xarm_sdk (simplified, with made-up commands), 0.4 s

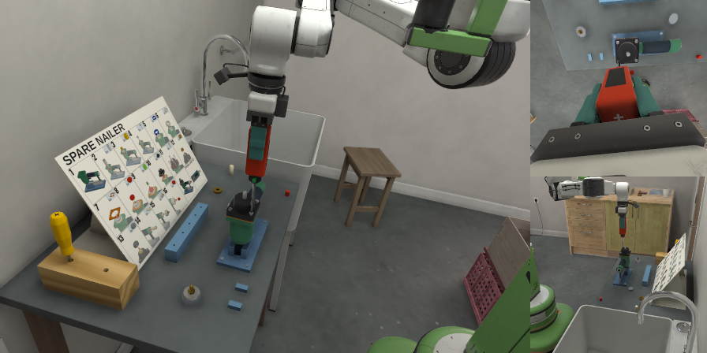R 675 124 343, 1 0 -100, 17 -99 0, 46. Base. Camera 515 729 657, 19 -83 -52, -95 -29 11
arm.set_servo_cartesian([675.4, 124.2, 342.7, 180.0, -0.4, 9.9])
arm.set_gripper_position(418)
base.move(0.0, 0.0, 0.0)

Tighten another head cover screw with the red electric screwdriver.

arm.set_servo_cartesian([676.0, 124.0, 331.3, 179.9, -0.9, 9.8])
arm.set_gripper_position(269)
